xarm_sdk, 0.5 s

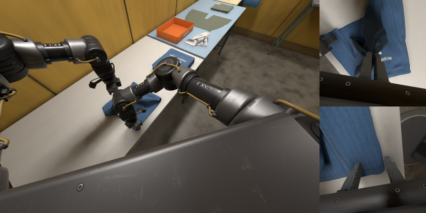R 386 73 816, 1 0 -100, -80 -60 -1, 50. L 556 128 963, 0 0 -100, 100 4 0, 7. Base. Head -15 60. Camera 114 -18 1492, 48 -13 -87, -26 -97 0
right.set_servo_cartesian([386.2, 73.1, 815.8, -179.6, -0.3, -52.9])
right.set_gripper_position(384)
left.set_servo_cartesian([556.3, 127.8, 963.5, -179.8, 0.0, 92.4])
left.set_gripper_position(52)
base.move(0.0, 0.0, 0.0)
head.move(-15.0, 60.1)

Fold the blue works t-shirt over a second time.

right.set_servo_cartesian([392.1, 77.3, 812.7, -180.2, 0.0, -52.9])
right.set_gripper_position(243)
left.set_servo_cartesian([556.9, 128.1, 963.1, -179.8, 0.1, 92.4])
left.set_gripper_position(55)
base.move(-0.1, 0.0, 0.0)
